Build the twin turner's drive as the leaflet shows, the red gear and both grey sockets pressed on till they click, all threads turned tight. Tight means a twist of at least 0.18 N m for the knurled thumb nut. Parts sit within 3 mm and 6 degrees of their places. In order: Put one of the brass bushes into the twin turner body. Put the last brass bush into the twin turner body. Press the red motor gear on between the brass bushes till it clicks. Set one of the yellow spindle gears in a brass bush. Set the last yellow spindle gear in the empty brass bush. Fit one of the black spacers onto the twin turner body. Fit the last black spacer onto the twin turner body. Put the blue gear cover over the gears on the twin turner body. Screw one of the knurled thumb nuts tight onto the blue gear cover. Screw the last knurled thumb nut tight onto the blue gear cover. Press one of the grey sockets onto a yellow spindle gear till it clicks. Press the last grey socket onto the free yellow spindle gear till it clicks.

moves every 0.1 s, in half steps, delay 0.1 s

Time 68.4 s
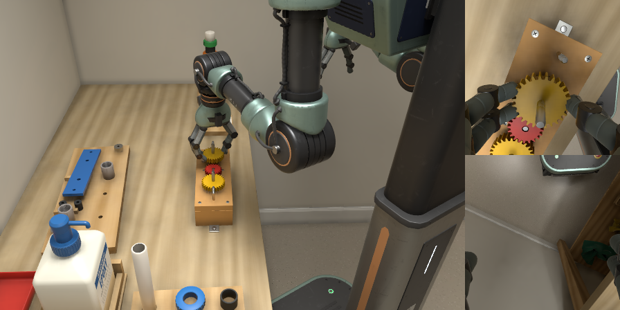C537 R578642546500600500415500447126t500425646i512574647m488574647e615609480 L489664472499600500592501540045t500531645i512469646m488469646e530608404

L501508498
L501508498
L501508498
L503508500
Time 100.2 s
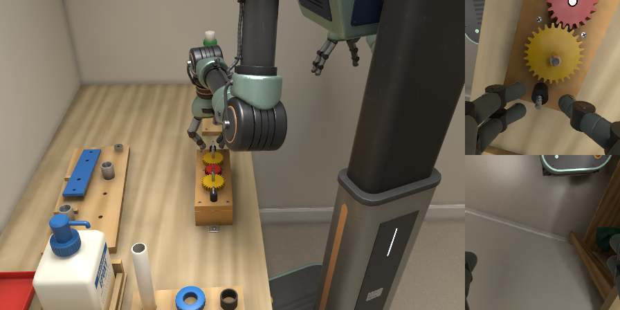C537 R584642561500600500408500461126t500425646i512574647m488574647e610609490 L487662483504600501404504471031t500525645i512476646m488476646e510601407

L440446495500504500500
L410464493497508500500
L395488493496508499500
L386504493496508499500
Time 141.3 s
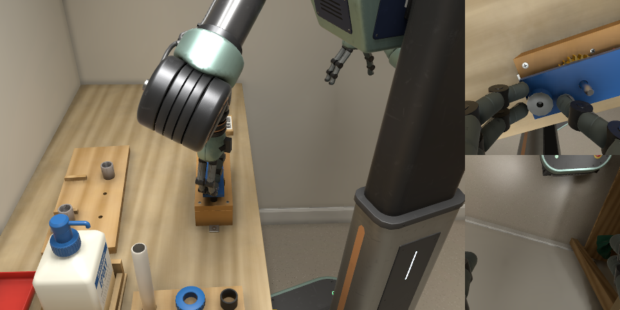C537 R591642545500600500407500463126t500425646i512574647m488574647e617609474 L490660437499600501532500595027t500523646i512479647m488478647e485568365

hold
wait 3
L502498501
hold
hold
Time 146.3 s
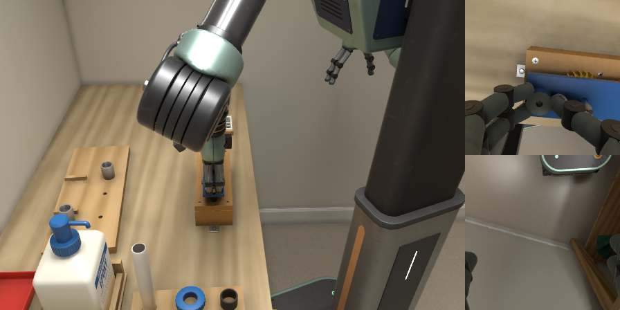C537 R591642545500600500407500463126t500425646i512574647m488574647e617609474 L490661437500600500490500600015t500516645i512484646m488483647e485568366

hold
Lt500495498i500504499m500505498
Lt500501500i500501500m500501500
Lt500502500i500498500m500499500
Lt500503500i500497500m500497500
Lt500504500i500496500m500496500
hold
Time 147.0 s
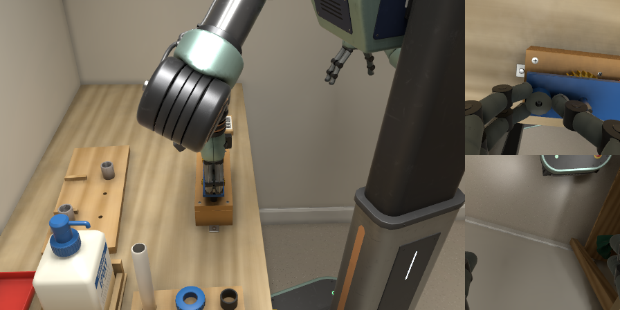C537 R591642545500600500407500463126t500425646i512574647m488574647e617609474 L490661437500600500490500600020t500518645i512481646m488480647e484568366

Li500497500m500497500
Li500499500m500499500
L501498498500474500500t500501500
L501498498500430500500t500502500m500500499
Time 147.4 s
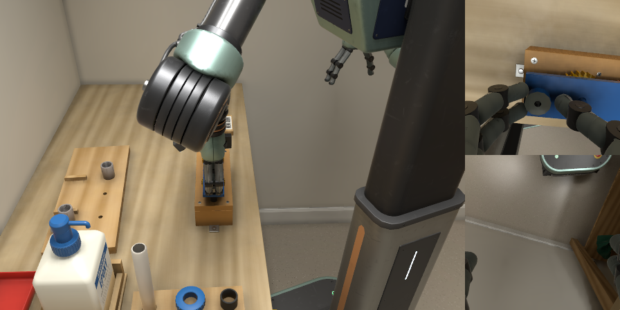C537 R591642545500600500407500463126t500425646i512574647m488574647e617609474 L490661438500600500490500600026t500521645i512478646m488478647e485568366

L500498497500396500500
L500498497500382500500
L500498497500380500500
L503498497500382500500
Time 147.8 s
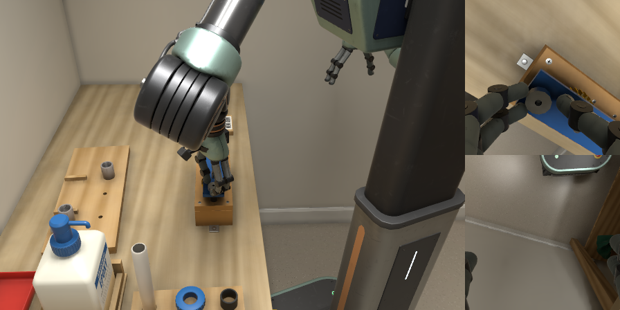C537 R591642545500600500407500463126t500425646i512574647m488574647e617609474 L489661437500600500434500575028t500523645i512478646m488478646e484568366

L503498497500380500500
L503498497500378500500m500501500
L501498498500380500500
L501498498500380500500
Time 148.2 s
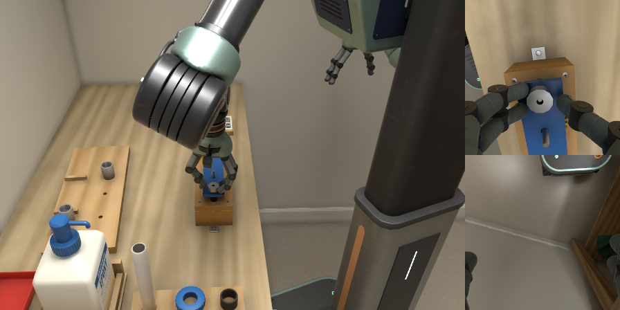C537 R591642545500600500407500463126t500425646i512574647m488574647e617609474 L489661437500600500400500503028t500523645i512478646m488478646e483567366

L501498498502382501500
L503500497502382501500
L504500498501380498500
L504498498501382498500
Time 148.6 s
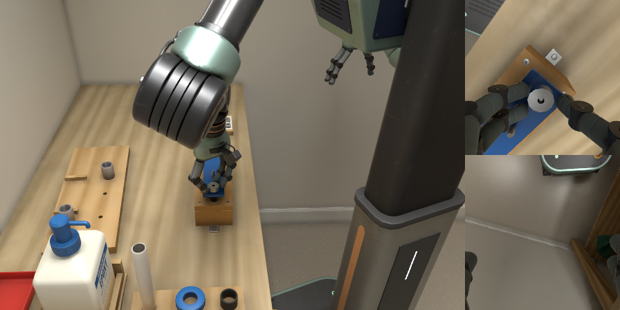C537 R591642545500600500407500463126t500425646i512574647m488574647e617609474 L489661437499600500440500420027t500523645i512478646m488479646e484567365

L503498500500382500500
L503498500500378500500
L503498500500380500500
L504498498500380500500
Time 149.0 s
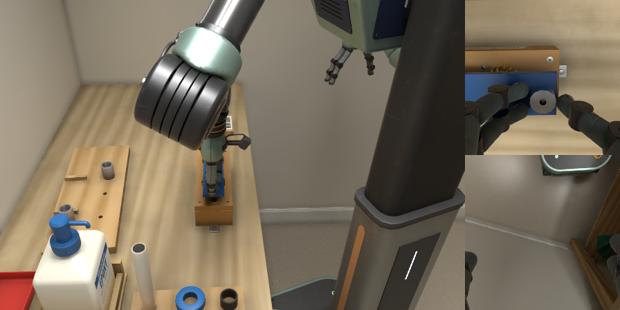C537 R591642545500600500407500463126t500425646i512574647m488574647e617609474 L490661437500600500508500400027t500523645i512478646m488479646e484567365

L503498500500382500500
L503498500502380501500
L502498501502378501500
L503500500501380498500
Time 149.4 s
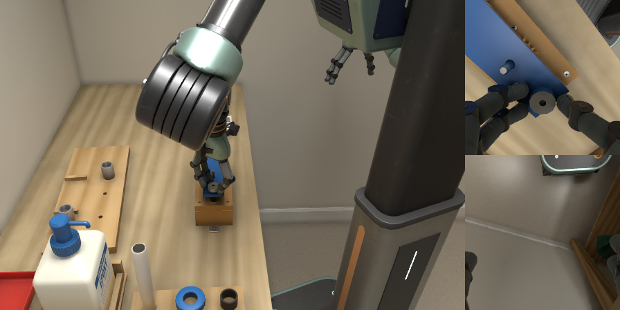C537 R591642545500600500407500463126t500425646i512574647m488574647e617609474 L490660437500600500579500439027t500523645i512478646m488479646e484567365

L502500501501380498500
L502498501500382500500
L502498501500380500500
L502498501500380500500
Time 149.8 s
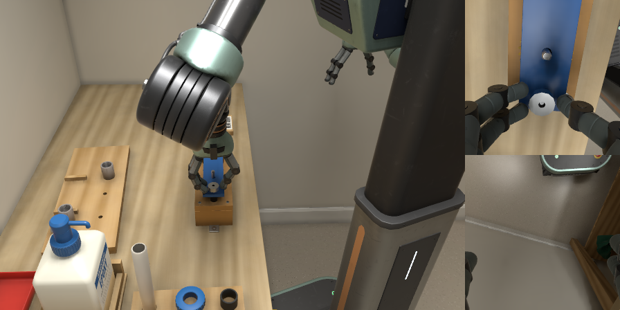C537 R591642545500600500407500463126t500425646i512574647m488574647e617609474 L490661437500600500596500529027t500523645i512478646m488479646e485568365

L500498500500382500500
L500498500500382500500
L500498500500404500500
L502500501500448500500
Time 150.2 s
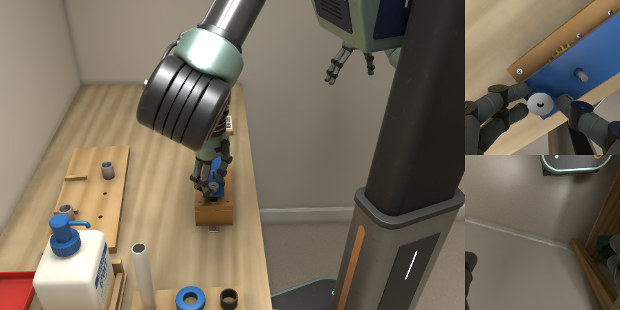C537 R591642545500600500407500463126t500425646i512574647m488574647e617609474 L490661437500600500544500590027t500523645i512478646m488479646e484568366

hold
L501498498
hold
hold
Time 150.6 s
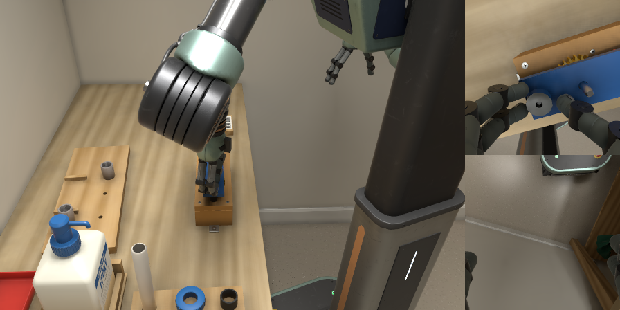C537 R592642545500600500407500463126t500425646i512574647m488574647e617609474 L490661437500600500532500595027t500523645i512478646m488479646e484568366

hold
Lt500496500i500505500m500504500
L503498500
Lm500504500
Lt500496500i500505500m500505500
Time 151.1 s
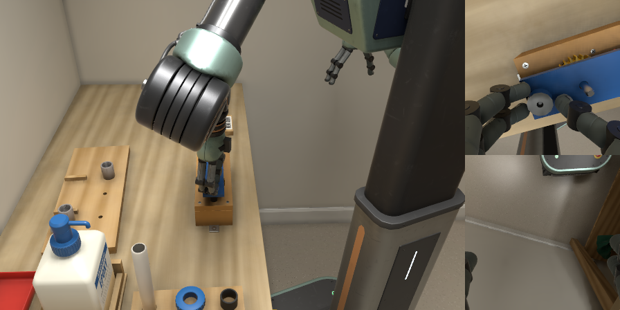C537 R591642545500600500407500463126t500425646i512574647m488574647e617609474 L490661437500600500532500595022t500520645i512481646m488481646e484568366

Lt500496500i500505500m500499500
Lt500500501i500501500m500501500
Lt500493497i500506497m500507497
Lt500486494i500511495m500513495
L503500500502524501500t500485493i500512495m500513495
L503498500502564501500i500512496m500513496
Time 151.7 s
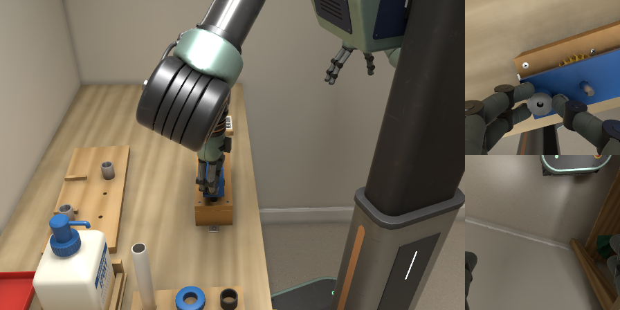C537 R591642545500600500407500463126t500425646i512574647m488574647e617609474 L490661437500600500533500594017t500517645i512484646m488482646e484568366

L503498500500596500500
L504498498499610502500
L503498497499612502500
L503498497500612500500
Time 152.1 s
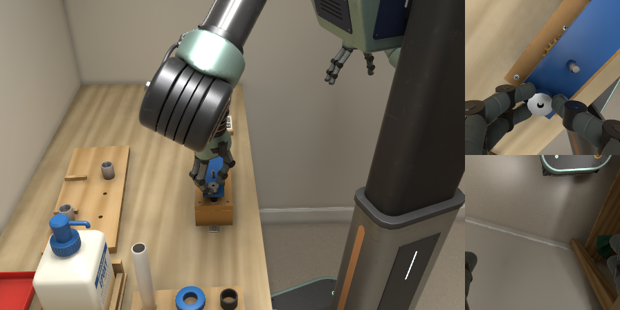C537 R591642545500600500407500463126t500425646i512574647m488574647e617609474 L490661437499600500589500546016t500517645i512485646m488483646e486568365

L501498498500612500500
L500498497500612500500t500485494i500510496
L500498497499610502500t500484493i500510496
L500498497499612502500t500482492i500512495m500514495
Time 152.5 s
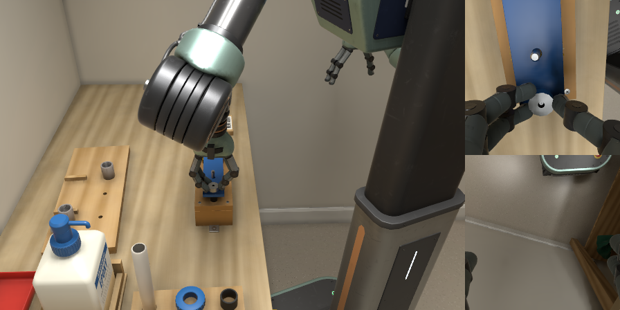C537 R592642545500600500407500463126t500425646i512574647m488574647e617609474 L490661437500600500596500471016t500518645i512486646m488484646e485568365

L500498497500612500500t500479491i500513495m500515494
L497498497500610500500t500478490i500514494m500516494
L497498497500612500500
L496498499499612502500t500479490
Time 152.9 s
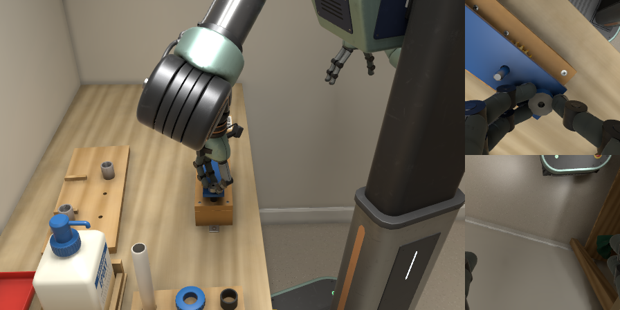C537 R592642545500600500407500463126t500425646i512574647m488574647e617609474 L490661436500600500556500417015t500517645i512486646m488484646e484567365

L496498499500612503500
L496498502502614501500
L496498502500614500500
L495498503499612502500
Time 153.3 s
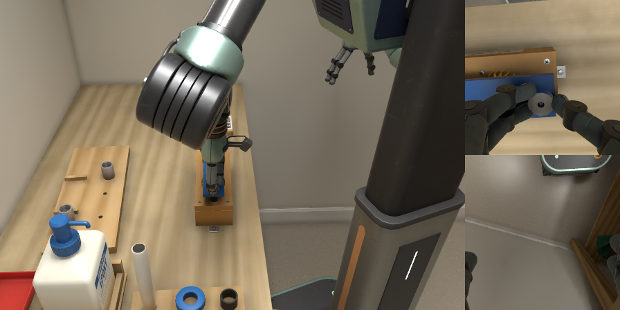C537 R592642545500600500407500463126t500425646i512574647m488574647e617609474 L490661436500600501482501402015t500517645i512486646m488484646e484567365

L495498503499612502500
L496498505502612501500
L496498505502598501500
L498498506500574500500
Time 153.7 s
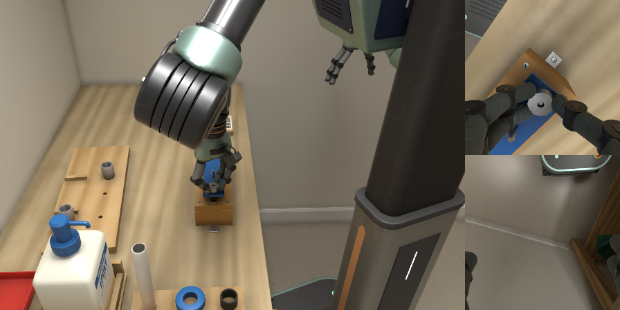C537 R592642545500600500407500463126t500425646i512574647m488574647e617609474 L490661436500600500414500449015t500517645i512486646m488484646e483567365

L498498506500554500500
L498498506502548501500
L500498506502548501500
L500498506500546500500
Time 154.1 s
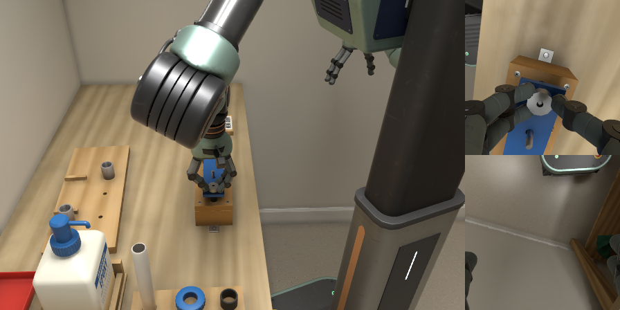C537 R591642545500600500407500463126t500425646i512574647m488574647e617609474 L489661436500600501402500479015t500516644i512485646m488484646e483567366

L500498503500548500500i500517494
L500498503500548500500
L502498501500546503500
L502498501500546503500t500481491i500519492m500513494
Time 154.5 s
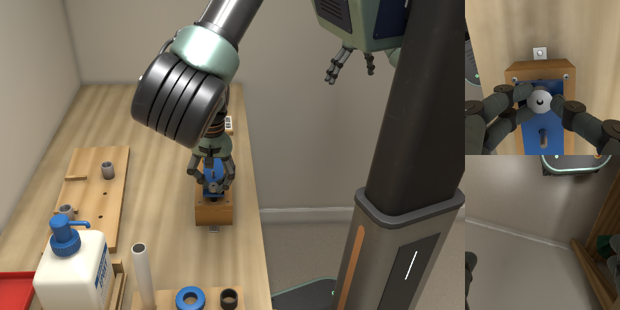C537 R591642545500600500407500463126t500425646i512574647m488574647e617609474 L489661437500600500401500516014t500515644i512483647m488486646e484567366

L500498500500546500500
L500498500500548500500
L500498500500542500500
L501498498500530500500
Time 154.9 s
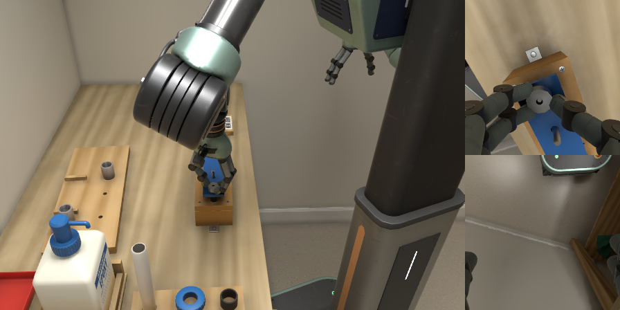C537 R592642545500600500407500463126t500425646i512574647m488574647e617609474 L489661437500600500411500545014t500515644i512483647m488486646e484567366

L501498498500520500500
L501498498500518503500
L501498498500516503500
L501498498500494500500
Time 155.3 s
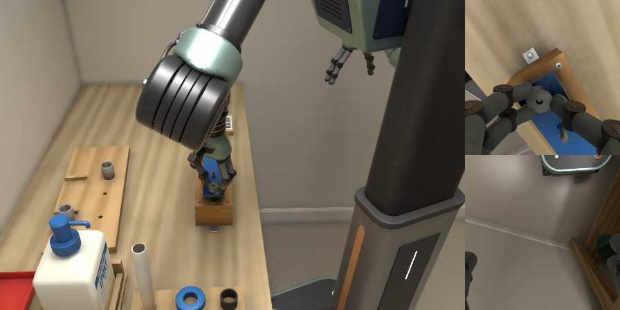C537 R591642545500600500407500463126t500425646i512574647m488574647e617609474 L489661437500600500416499555014t500515644i512483647m488487645e484568366

hold
hold
hold
hold
L501498498500508500500t500479490i500522490m500514494
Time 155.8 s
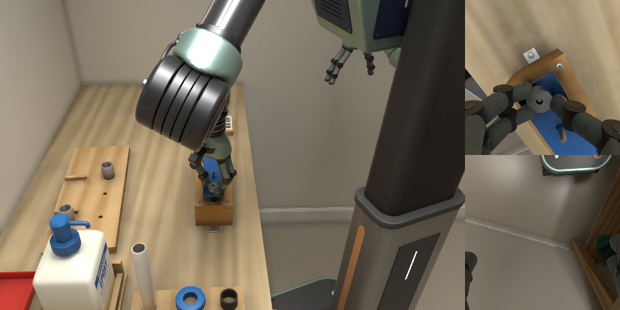C537 R591642545500600500407500463126t500425646i512574647m488574647e617609474 L489661437500600500414500551014t500515644i512483647m488486645e484568366

L501498498500514500500
L501498498500518500500i500523490
L501498498500518500500
hold
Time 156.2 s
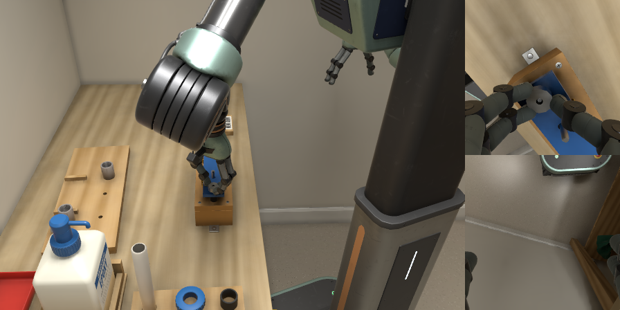C537 R591642545500600500407500463126t500425646i512574647m488574647e617609474 L489661437500600500419500558014t500515644i512483647m488487645e484568366

L501498498500494500500
hold
hold
hold
